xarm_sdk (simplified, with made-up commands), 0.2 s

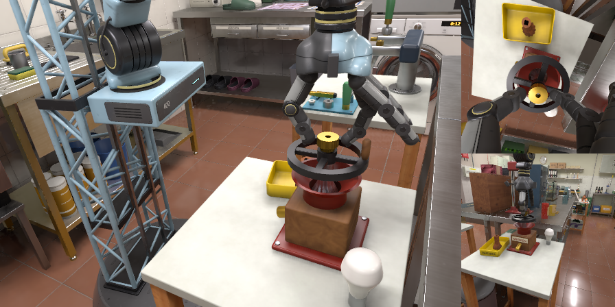R 618 -277 1072, 0 0 -100, 100 6 0, 43, tips 0 -34 176, 30 125 157, 0 32 178, -30 125 157. Camera 647 -838 1357, -31 81 -50, 95 31 -8
arm.set_servo_cartesian([618.2, -276.8, 1072.4, 179.9, 0.2, 93.7])
arm.set_gripper_position(242)
arm.move_thumb(0.0, -34.5, 176.0)
arm.move_index(30.3, 124.6, 156.8)
arm.move_middle(0.0, 32.2, 178.0)
arm.move_ring(-30.3, 124.9, 156.6)

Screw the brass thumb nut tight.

arm.set_servo_cartesian([618.5, -276.6, 1071.9, 179.9, 0.2, 116.5])
arm.set_gripper_position(244)
arm.move_thumb(0.0, -34.0, 175.9)
arm.move_index(30.3, 124.2, 157.2)
arm.move_middle(0.0, 32.0, 178.1)
arm.move_ring(-30.3, 124.6, 157.1)
